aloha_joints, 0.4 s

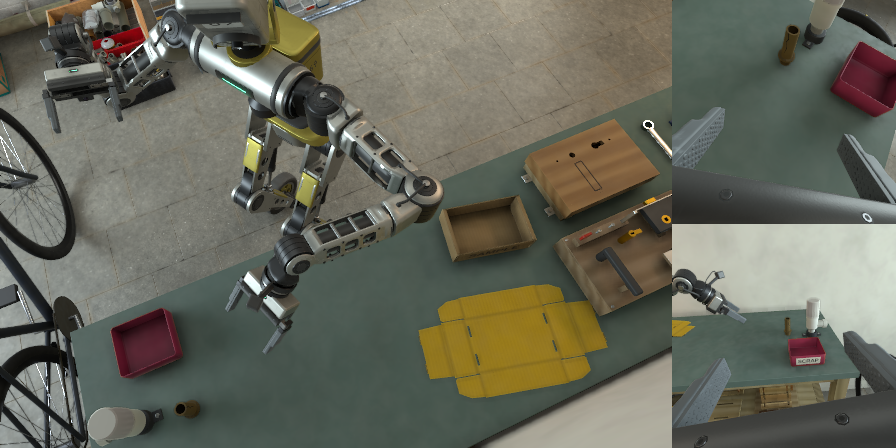R joints 44 35 5 133 -96 79 -5, 396 -137 328, 56 81 -16, 83 -53 19, 110. L joints 87 80 -76 109 -102 59 22, 522 370 162, 70 -12 -71, -17 -99 0, 110. Torso joints 358. Base. Camera 534 638 1081, -30 -26 -92, -59 81 -4
[1.523, 1.403, -1.322, 1.899, -1.786, 1.021, 0.383, 1.00, 0.769, 0.614, 0.094, 2.330, -1.670, 1.385, -0.080, 1.00, 0.358, 0.000, 0.000, 0.000]

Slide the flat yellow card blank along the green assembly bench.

[1.523, 1.406, -1.321, 1.900, -1.786, 1.021, 0.382, 1.00, 0.769, 0.614, 0.094, 2.330, -1.670, 1.385, -0.079, 1.00, 0.358, 0.027, 0.003, 0.256]
